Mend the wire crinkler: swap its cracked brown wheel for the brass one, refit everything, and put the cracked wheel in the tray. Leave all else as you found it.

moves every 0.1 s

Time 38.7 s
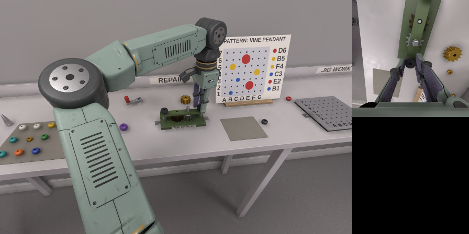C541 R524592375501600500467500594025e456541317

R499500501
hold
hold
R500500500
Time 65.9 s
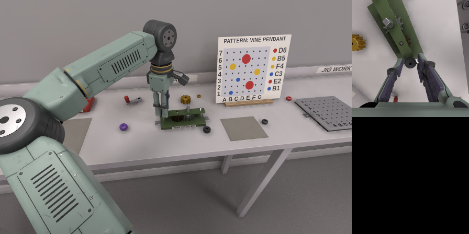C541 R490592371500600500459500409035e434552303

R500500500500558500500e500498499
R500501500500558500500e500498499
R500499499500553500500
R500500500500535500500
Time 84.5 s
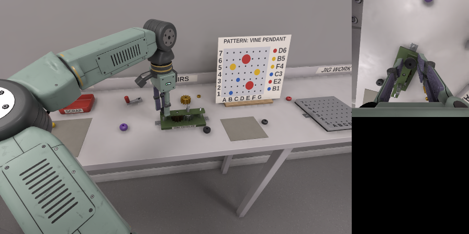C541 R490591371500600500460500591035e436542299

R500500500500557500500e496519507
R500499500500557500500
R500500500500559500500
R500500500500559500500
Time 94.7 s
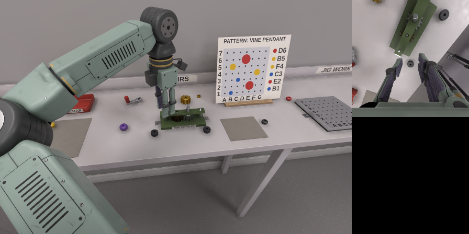C541 R494583363500600500552500414039e432549298

R540495529500536500500e534496537
R532500523500529501500e528491524
R525500517501522500500e521493517
R514500510501513500500e512497510
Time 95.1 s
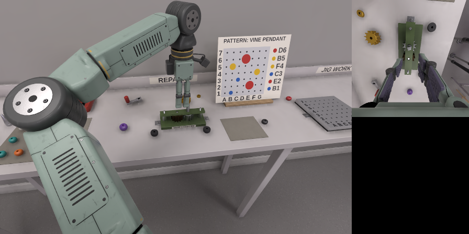C541 R506582372500600500516500401039e444547310

R507501506501506500500
R502501502500502500500
hold
R500500500
hold
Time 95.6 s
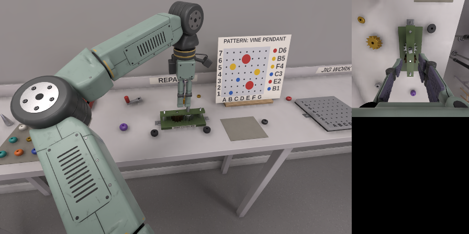C541 R507582373500600500513500401039e446547312

R500501500
R500509500
R500518500
R500522500
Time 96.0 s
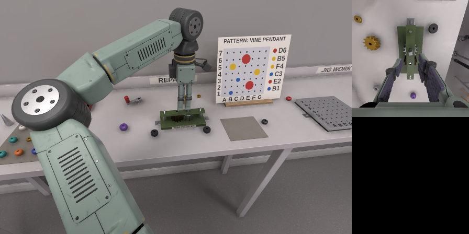C541 R507587373500600500513500401039e445548312

R500522500
R500517500
R500513500
R500508500
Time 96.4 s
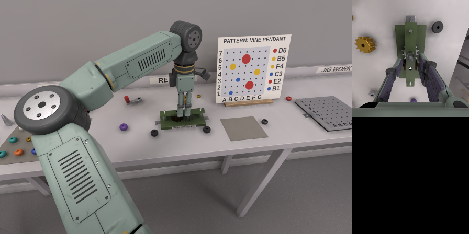C541 R507594373500600500513500401039e443552312

R500506500
hold
hold
R500499500500500500461
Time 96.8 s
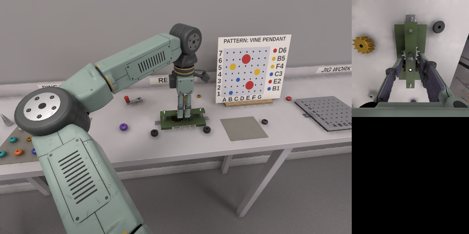C541 R507595373500600500513500401039e443553312

hold
hold
hold
hold
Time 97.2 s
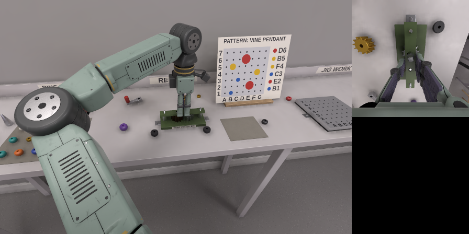C541 R507594373500600500513500401024e443553312

hold
hold
hold
hold
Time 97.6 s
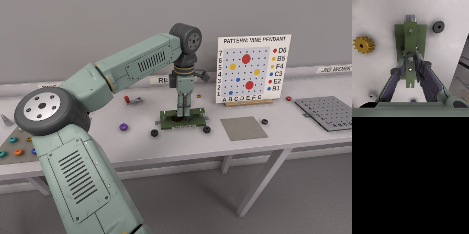C541 R507594373500600500513500401023e443553312

hold
R500490500
R500480500
R501474499
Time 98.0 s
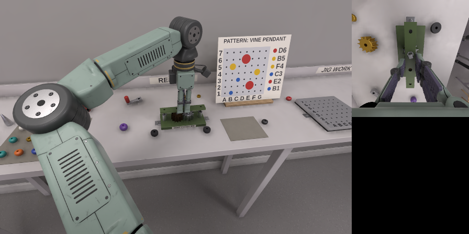C541 R507591373500600500513500401023e444551312

R500475500
R500482500
R500490500
hold
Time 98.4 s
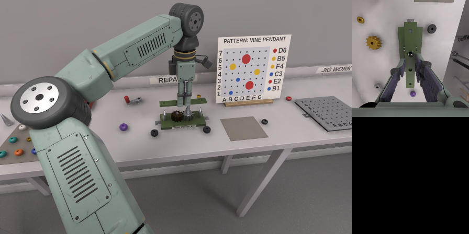C541 R507583373500600500513500401023e445547312

R500499500
hold
hold
R501500488
R503502474
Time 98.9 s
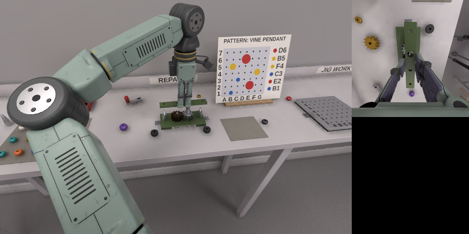C541 R508583369500600500513500401023e445547311

R505511462
R506522456
R506529454
R505529457
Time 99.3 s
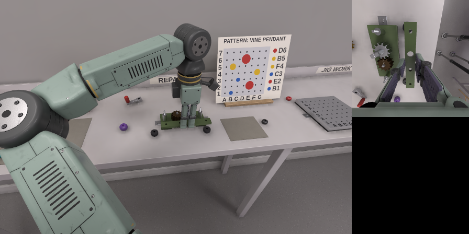C541 R510592352499600501513501401023e436549304

R504528469
R503527481
R501522492
R501517497
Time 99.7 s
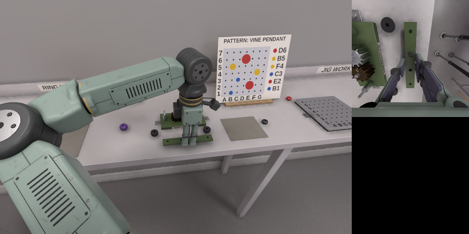C541 R511602345500600500513500401023e432554302

R500511499
R500506500
hold
R500501500500500500516
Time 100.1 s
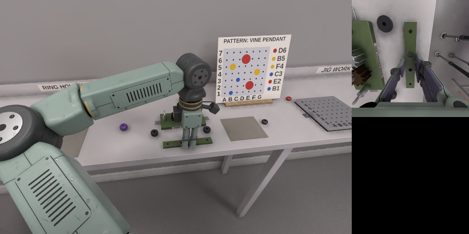C541 R511605344500600500513500401023e432555302

hold
hold
hold
hold
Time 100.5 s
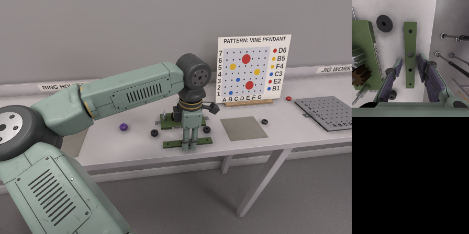C541 R511605344500600500513500401039e432555302

hold
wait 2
R500487501500500499500
R499475503501499497517
R493471512502496488500
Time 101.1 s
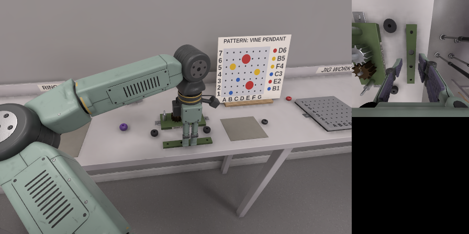C541 R511598345503600501514500401041e432554301

R487473522504493479500
R481478531506490471500
R479483535508489467500
R479486535509489467500
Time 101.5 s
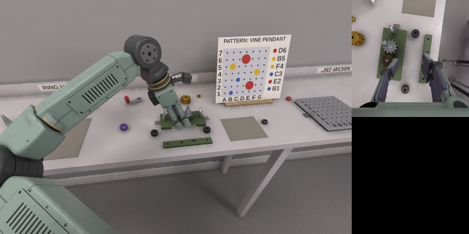C541 R504590356537592510525500403056e422568291

R480487534510490469500
R484489527509491476500
R488492520507493482500
R493495513505496489500
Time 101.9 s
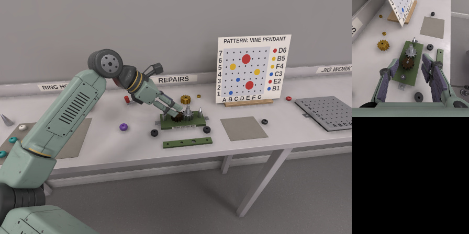C541 R497585369567569528538500408056e418587283

R496498507502498494500
R499499502501499498500
hold
hold
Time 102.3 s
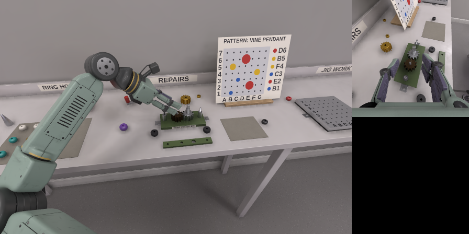C541 R496585369569567530539500408056e418590282

hold
R503510502
R507520503
R510526504
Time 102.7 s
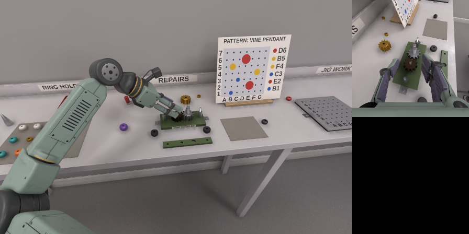C541 R498590370568567530539500408056e418592282

R509524504
R507519503
R505515502
R503510501
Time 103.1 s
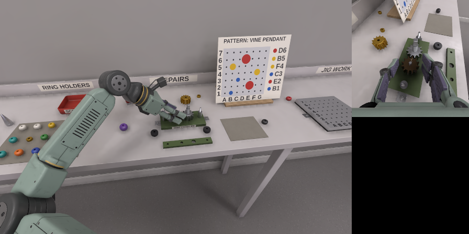C541 R501598372568567529539500408056e419597283

R502505501
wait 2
R500500500500500500460
R500500500500500500460
R500500500500500500460
hold
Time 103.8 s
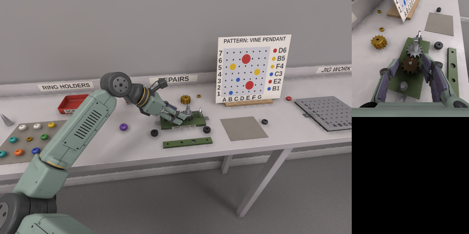C541 R501599372568567530539500408056e419597283

hold
hold
R500500500500500500460
R500500500500500500460
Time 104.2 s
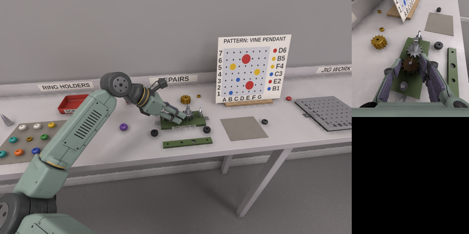C541 R501599372568567530539500408043e419597283

R500500500500500500490
R500500500500500500490
R500500500500500500490
hold
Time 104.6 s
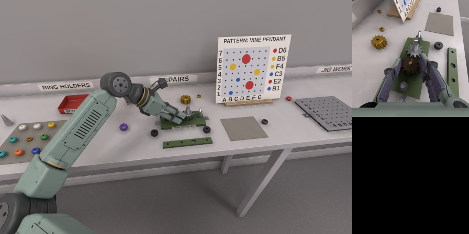C541 R501599372568567530539500408043e419597283

hold
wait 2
R500488500
R500476500
R500468500
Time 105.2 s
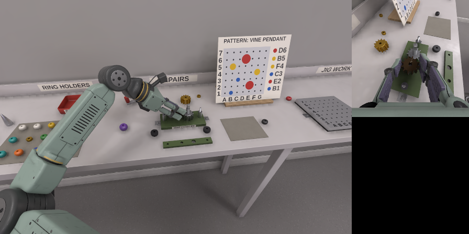C541 R501592372568567529539500408043e419594284

R500469500
R500477500
R500486500
hold
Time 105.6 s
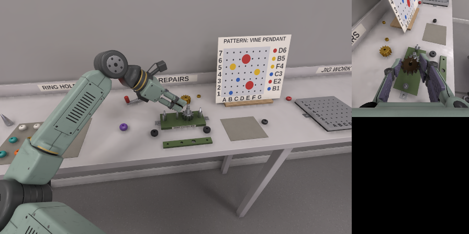C541 R501584372568567529539500408043e419588286

hold
hold
R490498502500495500500
R477496505500488500500
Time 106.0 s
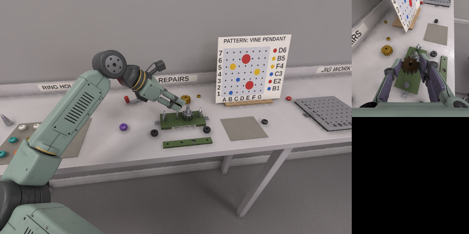C541 R499584372567567533544500410043e419588285

R462494508500481500500
R452493511500477500500
R447493512500475500500
R444494512500474500500
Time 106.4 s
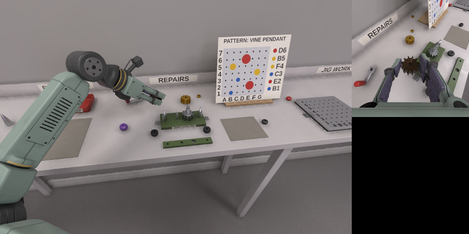C541 R479582377553567553571500429043e414585274

R443496512500475500500
R443497513500477500500
R444498513500479500500
R442499512500479500500
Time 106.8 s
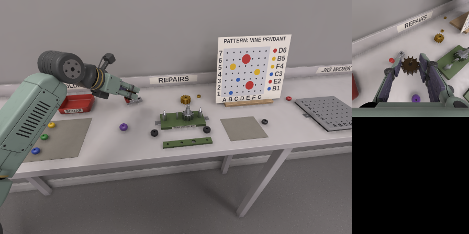C541 R458581382536567565588499453043e412581265

R443499511501480500500
R444500512501480500500
R443502512500478500500
R444504512500478500500
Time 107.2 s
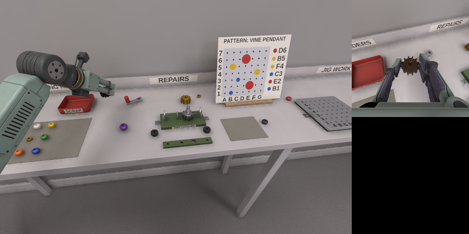C541 R431581388512567574599499485043e411578261

R443506511500476501500
R444509511500475501500e501494504
R447510511500475500500
R453511510501477500500
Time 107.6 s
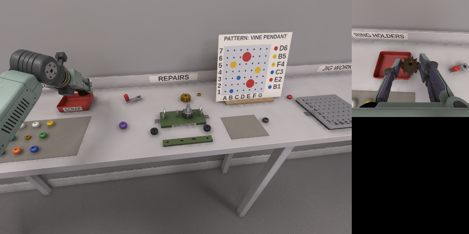C541 R408583392487567573598499519043e411574262

R462508508501481501500
R471507505500485501500
R483505503500490500500
R492503502500495500500
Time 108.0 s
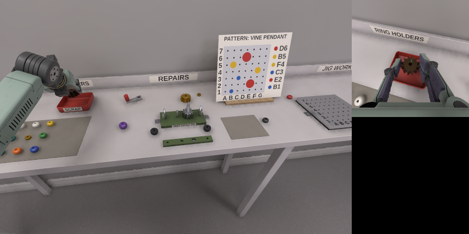C541 R397586394472566569592499538043e412572265

R498501501500498500500
hold
hold
hold
R499508502
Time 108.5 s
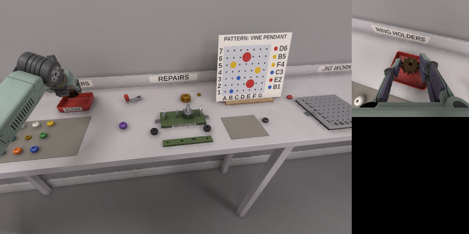C541 R397587395472567569592499539043e412572266

R498516504500499501500
R498522504
R500521502500499500500
R500518500
